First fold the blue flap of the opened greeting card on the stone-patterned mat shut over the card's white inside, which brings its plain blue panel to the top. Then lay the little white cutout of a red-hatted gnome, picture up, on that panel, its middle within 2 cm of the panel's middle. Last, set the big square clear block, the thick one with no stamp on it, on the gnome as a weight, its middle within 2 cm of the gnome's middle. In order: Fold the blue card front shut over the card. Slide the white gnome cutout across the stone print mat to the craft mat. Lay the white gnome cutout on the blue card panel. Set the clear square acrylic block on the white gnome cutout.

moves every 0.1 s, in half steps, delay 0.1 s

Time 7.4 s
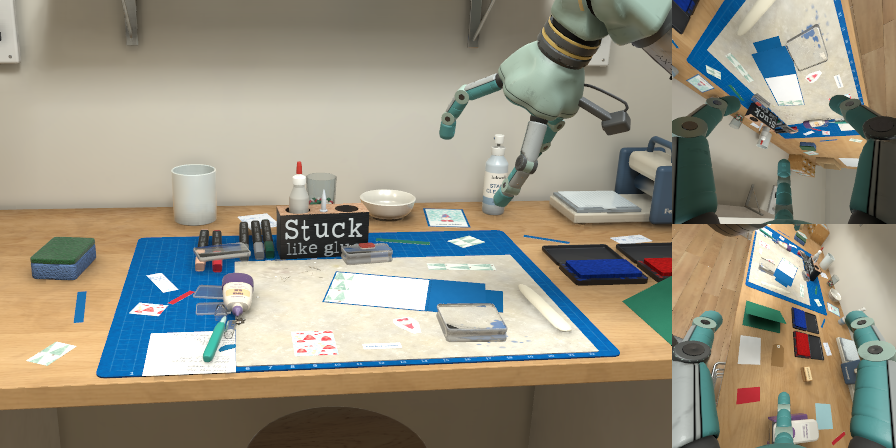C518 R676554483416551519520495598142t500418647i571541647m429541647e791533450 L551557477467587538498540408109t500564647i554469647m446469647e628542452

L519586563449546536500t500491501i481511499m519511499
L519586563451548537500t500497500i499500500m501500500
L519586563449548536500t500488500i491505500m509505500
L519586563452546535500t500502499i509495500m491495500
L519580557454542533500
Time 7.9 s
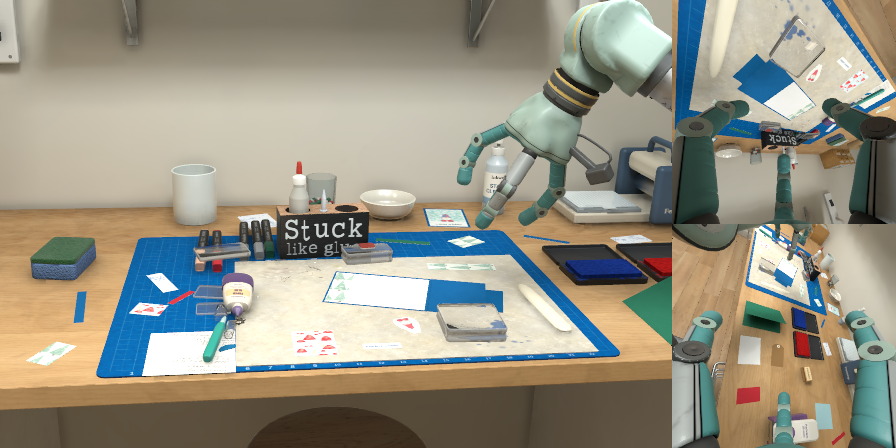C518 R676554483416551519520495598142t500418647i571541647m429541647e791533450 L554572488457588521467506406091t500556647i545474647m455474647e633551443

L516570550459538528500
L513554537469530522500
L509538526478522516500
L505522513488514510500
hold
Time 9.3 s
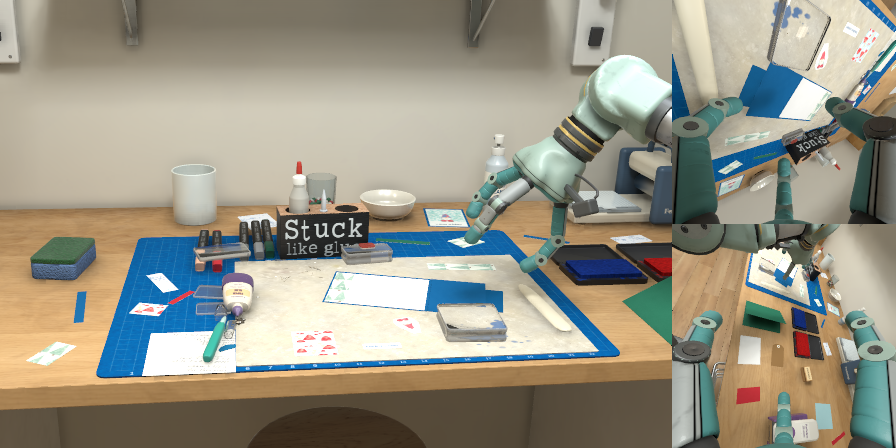C518 R676554483416551519520495598142t500418647i571541647m429541647e791533450 L557587499444582510445472422103t500560647i552470647m448470647e633554439

L498498498
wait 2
L479502494
L455506489
L421512479
L397516474
L386522470500498500500
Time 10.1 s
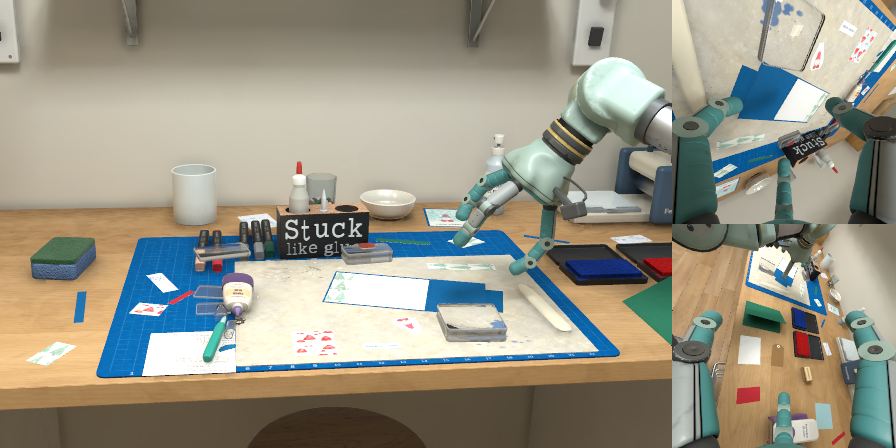C518 R676554483416551519520495598142t500418647i571541647m429541647e791533450 L552588498444582510445472422103t500560647i552470647m448470647e629555439

L394526471
L426534474
L458538477
L484530478
L497518477
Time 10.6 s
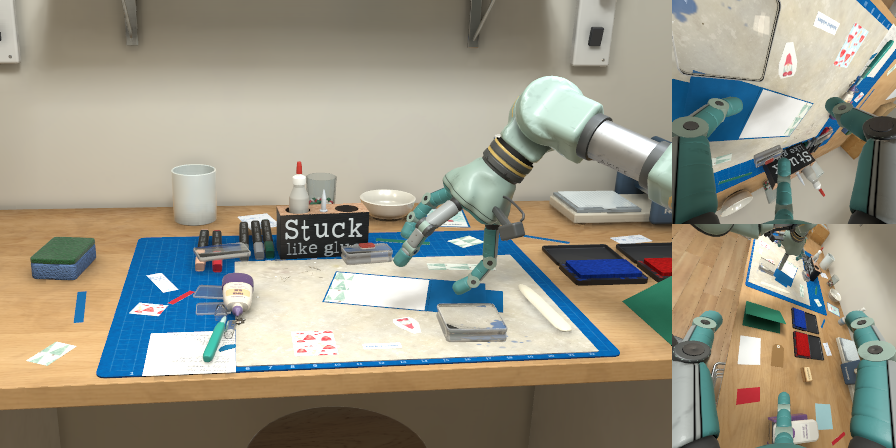C518 R675554483416551519520495598142t500418647i571541647m429541647e791533450 L534593493444582509446471421103t500560647i552470647m448470647e616555437

L501506476
L503500474
L503498476
L502494480e499508485
L502480490
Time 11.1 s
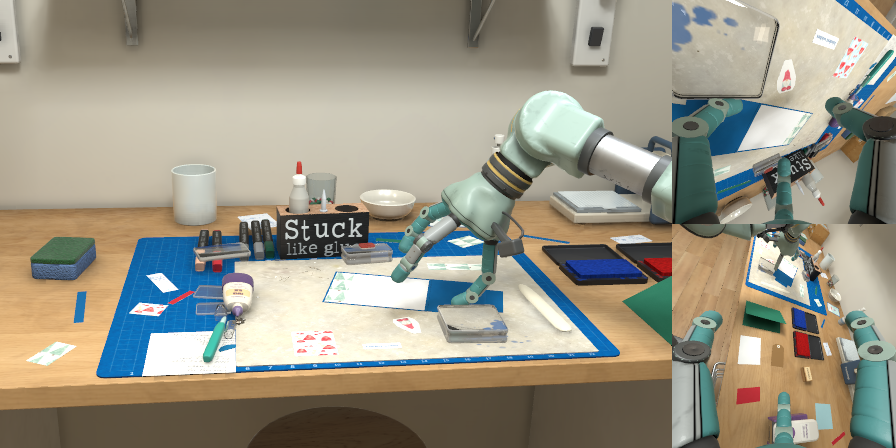C518 R676554483416551519520495598142t500418647i571541647m429541647e791533450 L534597488443582509446471421103t500560647i552470647m448470647e617557434

L505466503
L526458520
L554460534
L585470544
L604476551
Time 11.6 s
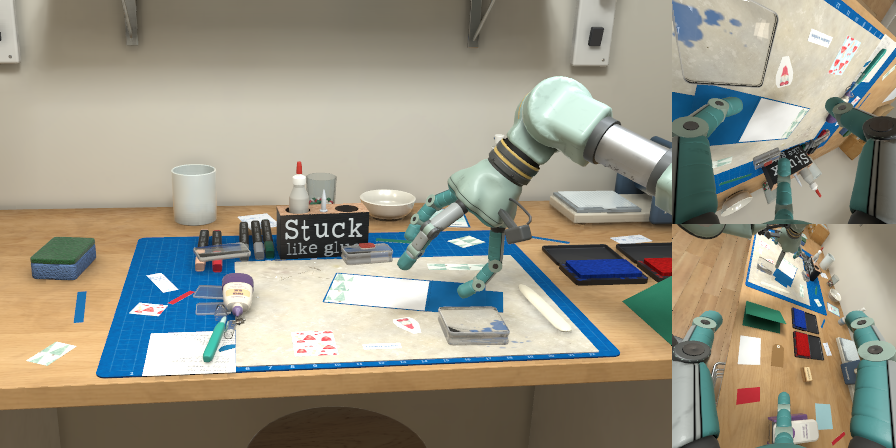C518 R675554483416551519520495598142t500418647i571541647m429541647e791533450 L537592490444582509446472421103t500560647i552470647m448470647e618557435

L600484548
L584488538
L554492524
hold
hold
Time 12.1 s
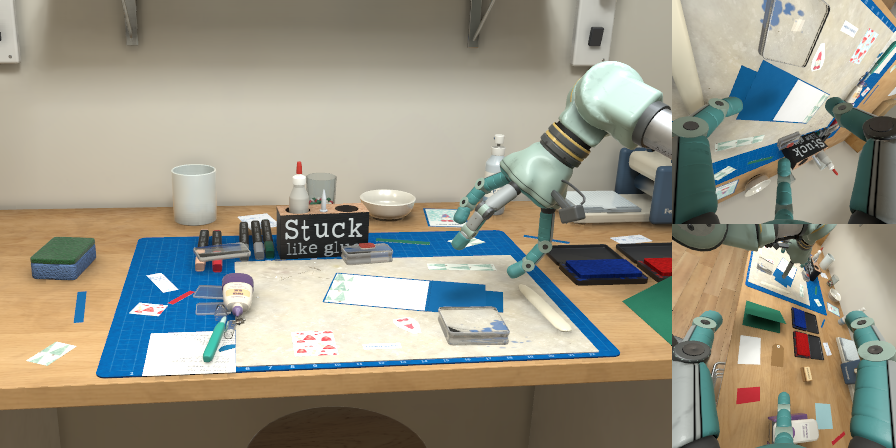C518 R676554483416551519520495598142t500418647i571541647m429541647e791533450 L554589498443582509446471421103t500560647i552470647m448470647e630554439

hold
hold
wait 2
L496512499
L490526500
L486544499
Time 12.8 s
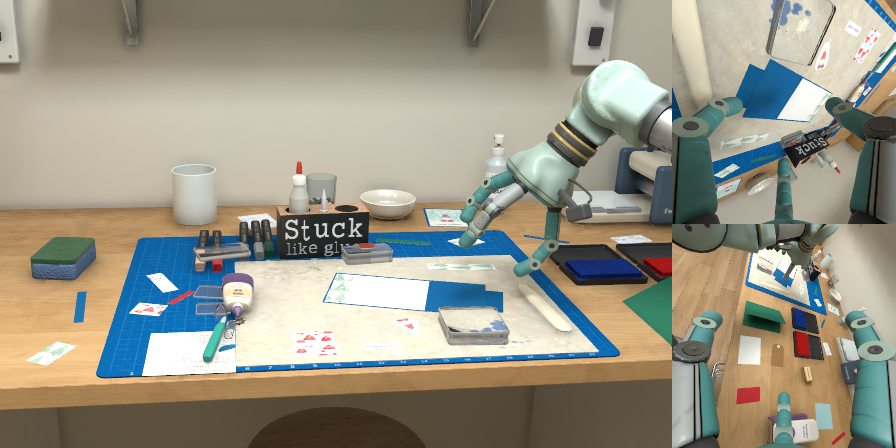C518 R676554483416551519520495598142t500418647i571541647m429541647e791533450 L555589499443582509446472421103t500560647i552470647m448470647e631554439

L484552499500502500500
L486546499
L490532498
L494516499
L498506498
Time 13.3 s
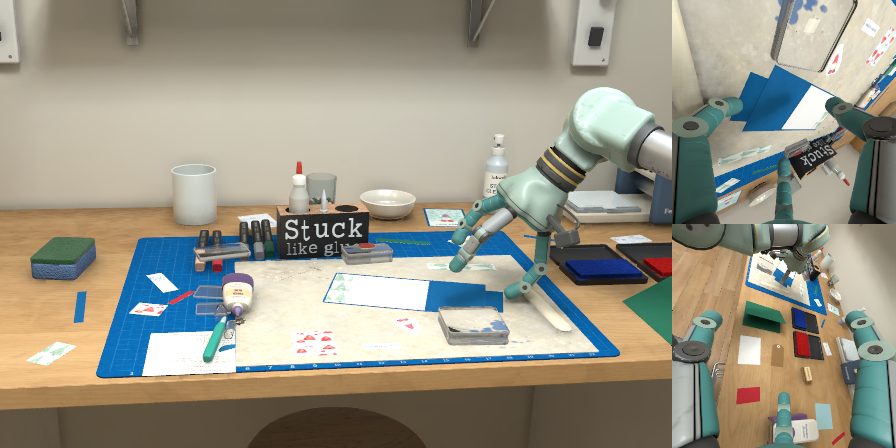C518 R676554483416551519520495598142t500418647i571541647m429541647e791533450 L553597499444582510445471422103t500560647i552470647m448470647e628556437

hold
hold
hold
hold
hold
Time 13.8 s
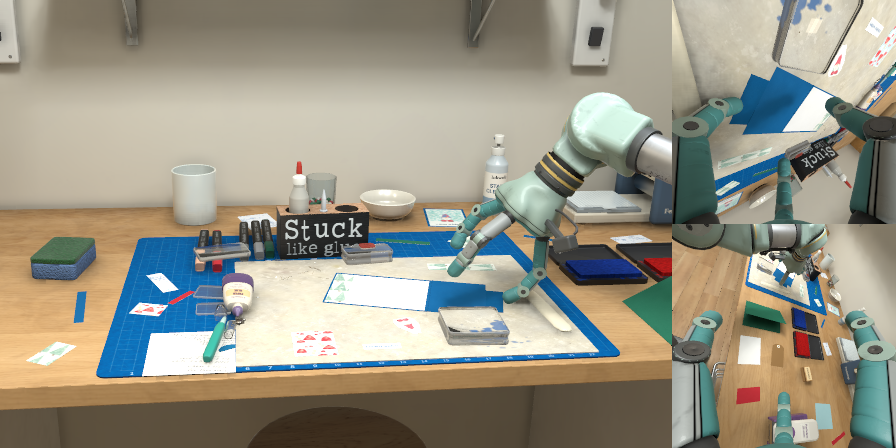C518 R676554483416551519520495598142t500418647i571541647m429541647e791533450 L552599499444582510445471422103t500560647i552470647m448470647e627556437

hold
L500498498
hold
hold
Li501499499
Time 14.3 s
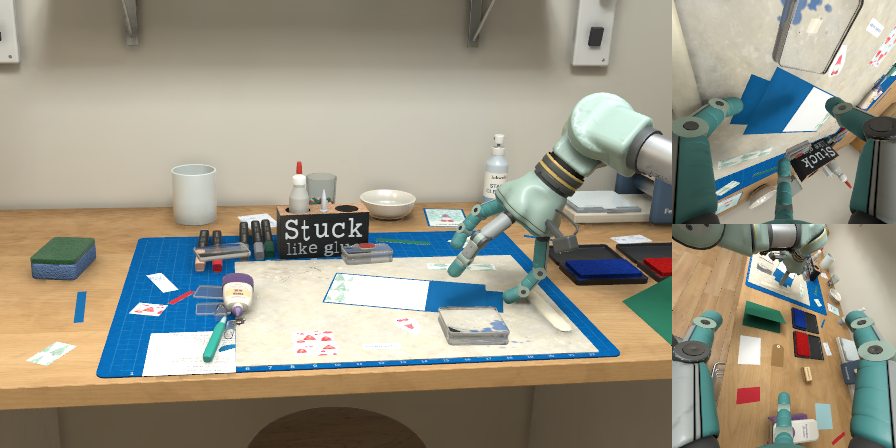C518 R676554483416551519520495598142t500418647i571541647m429541647e791533450 L552599499444582510445471422103t500560647i551470647m448470647e627556437

L498498498
L496498499
L492498498
L486498499i500500501
L484494501
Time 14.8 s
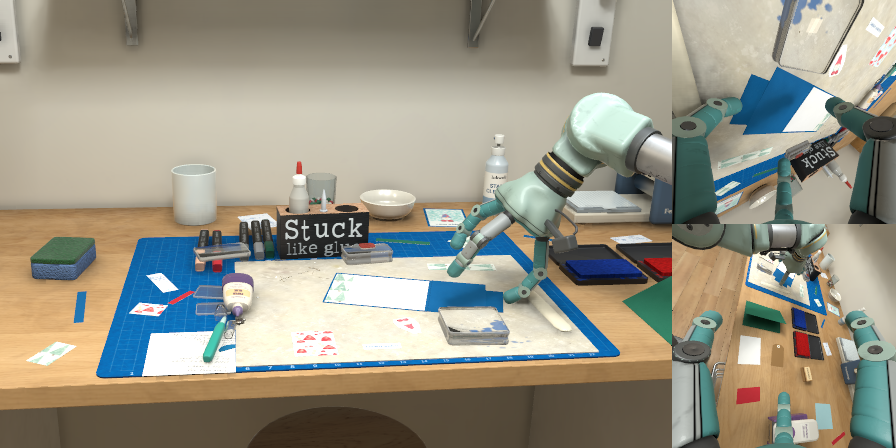C518 R676554483416551519520495598142t500418647i571541647m429541647e791533450 L552599500444582510445471422104t500560647i552470646m448470647e627556437

L484488501
L485478501
L487466501
L488456499
L485448501
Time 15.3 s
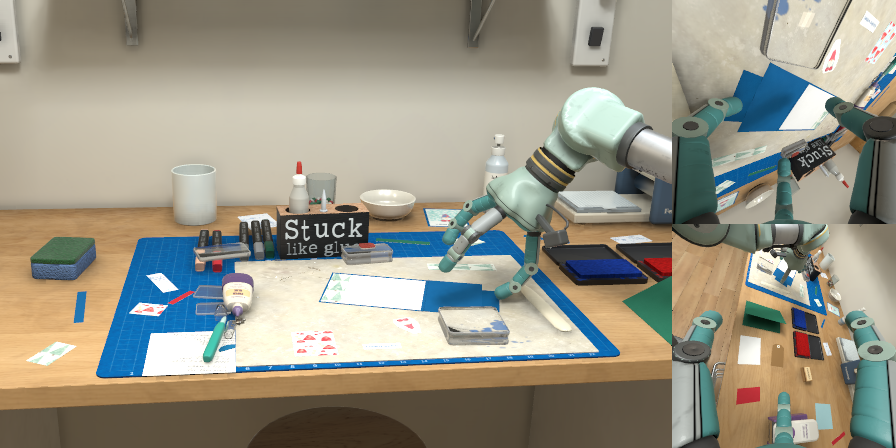C518 R676554483416551519520495598142t500418647i571541647m429541647e791533450 L550597500444582510445471422104t500560647i552470647m448470647e625555438

L482446500
L475444503
L469444504
L462442504e464478523
L456446505
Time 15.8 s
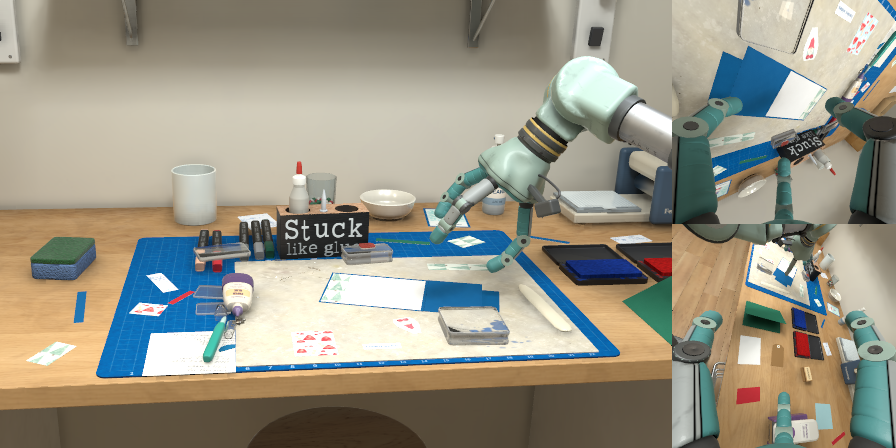C518 R676554483416551519520495598142t500418647i571541647m429541647e791533450 L546588501444582510445472422104t500560647i552470647m448470647e623552442

L452448506
L448454505
L445460507
L454468505
L471476504
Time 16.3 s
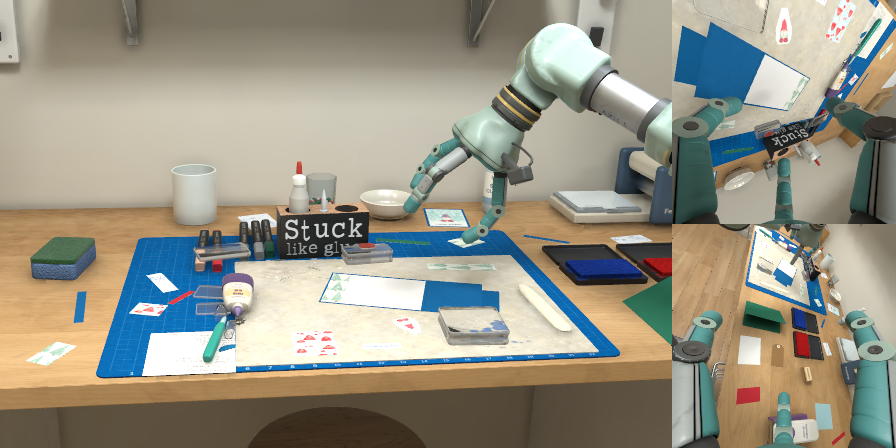C518 R676554483416551519520495598142t500418647i571541647m429541647e791533450 L536578502444582510445471422104t500560647i552470647m448470647e615547446

L492488498
L513502497
L522516494
L522528494
L515526495
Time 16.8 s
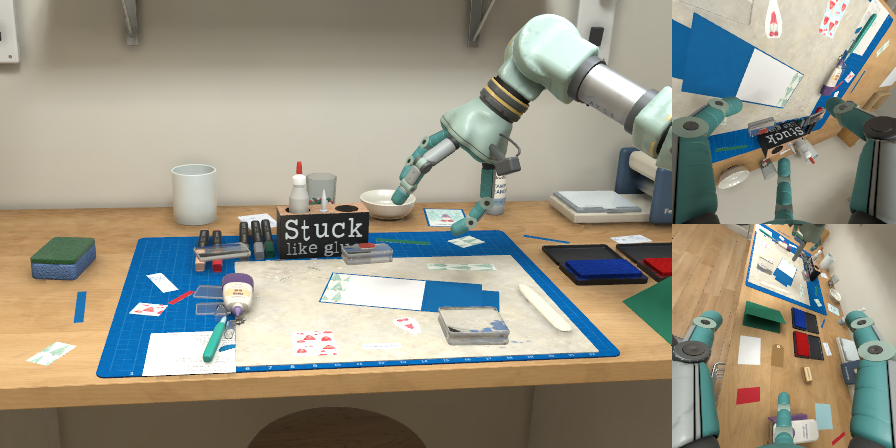C518 R676554483416551519520495598142t500418647i571541647m429541647e791533450 L534576503444582510445472422104t500560647i552470647m448470647e614546447

L507520495
hold
hold
L500498498
hold
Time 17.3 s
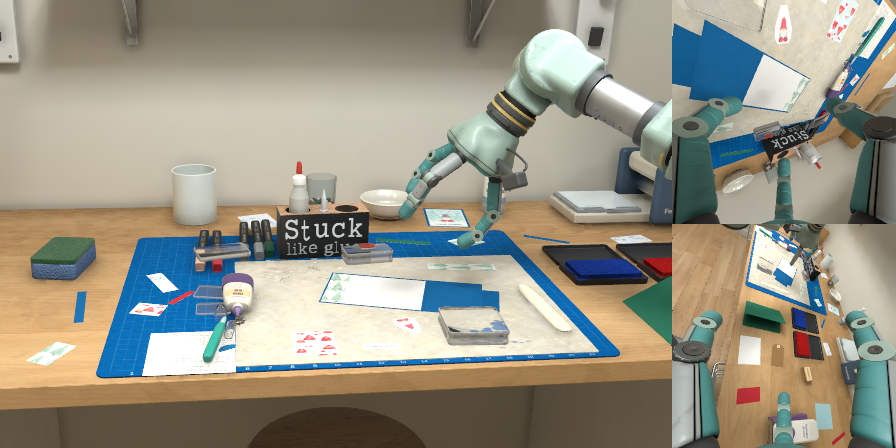C518 R676554483416551519520495598142t500418647i571541647m429541647e791533450 L536580502444582510445471422104t500560647i552470647m448470647e615548445

hold
L513510495
L530524494
L553548489
L570564486
L575574483
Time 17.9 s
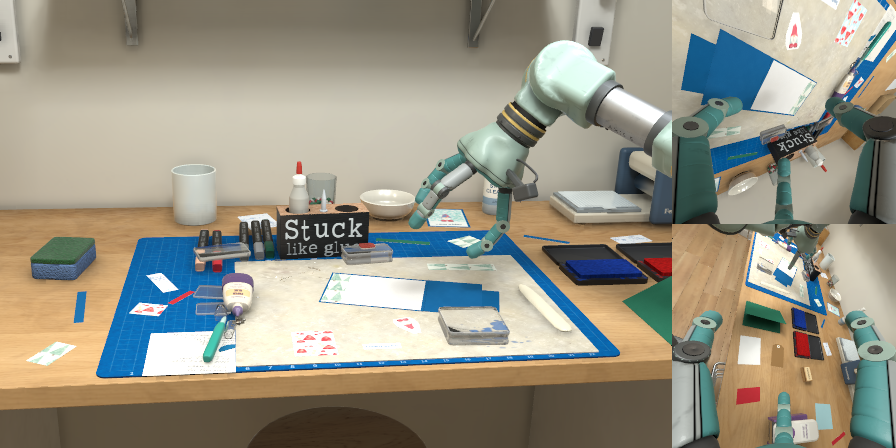C518 R675554483416551519520495598142t500418647i571541647m429541647e791533450 L541585502444582510445471422104t500560647i552470647m448470647e618550444

L571574484
L550562488
L526548493
L507530497
L496514499
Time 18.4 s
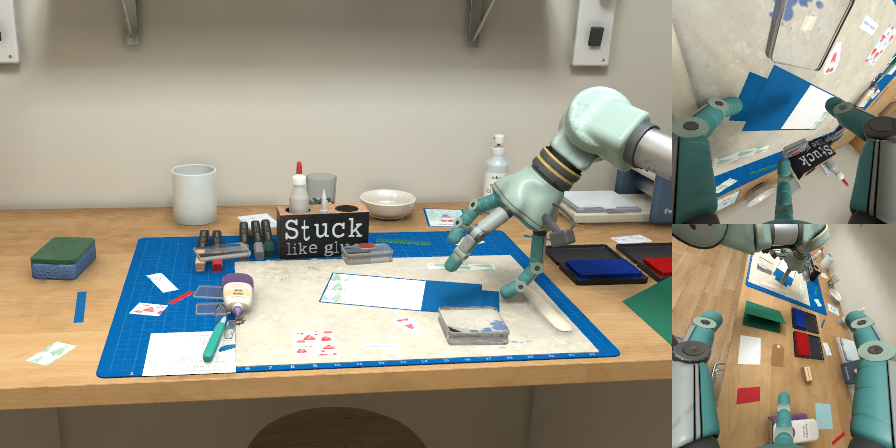C518 R676554483416551519520495598142t500418647i571541647m429541647e791533450 L551597499444582510445471422104t500560647i552470647m448470647e627555438

L490504500
L488500499
L488500499
L488500499i501500500
hold
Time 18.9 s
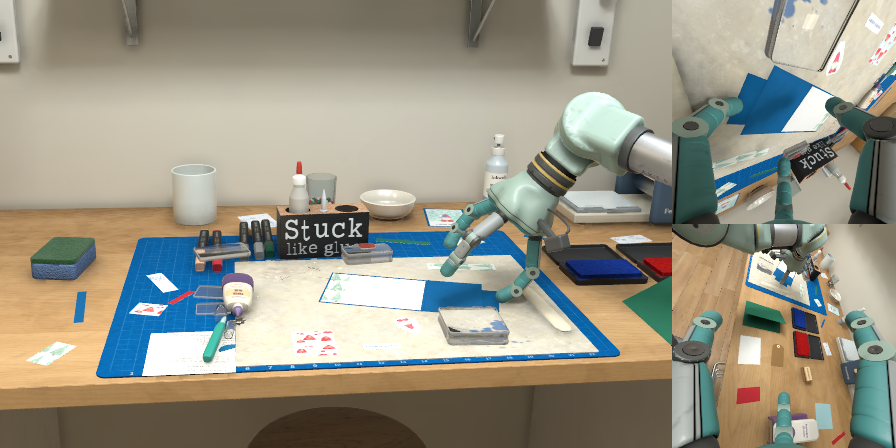C518 R676554483416551519520495598142t500418647i571541647m429541647e791533450 L550599500444582510445472422103t500560647i551470647m448470647e625555438

hold
hold
hold
hold
hold
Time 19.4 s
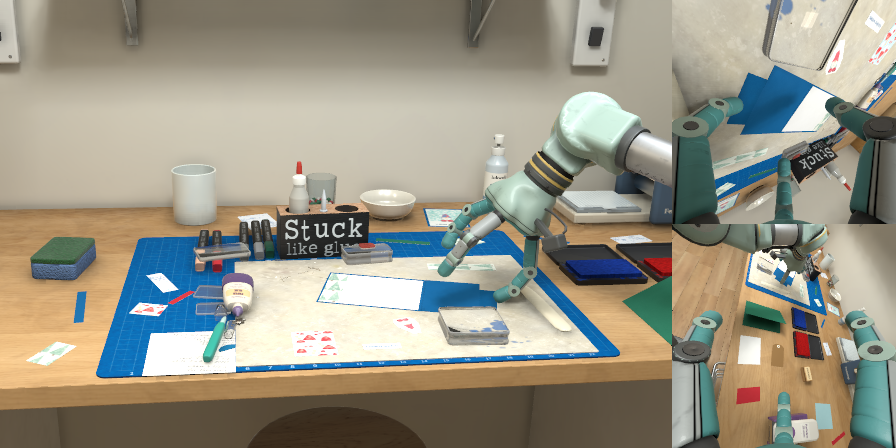C518 R676554483416551519520495598142t500418647i571541647m429541647e791533450 L549599500444582510445472422103t500560647i551471647m448470647e625555438

hold
Li502499499
hold
hold
hold
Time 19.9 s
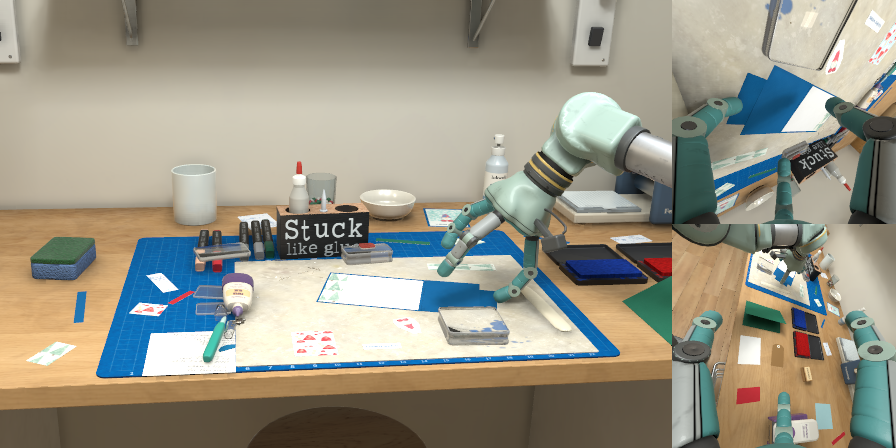C518 R676554483416551519520495598142t500418647i571541647m429541647e791533450 L549599500444582510445472422103t500560647i552470646m448470647e625555438

Li501499500
hold
Li501499501
hold
hold
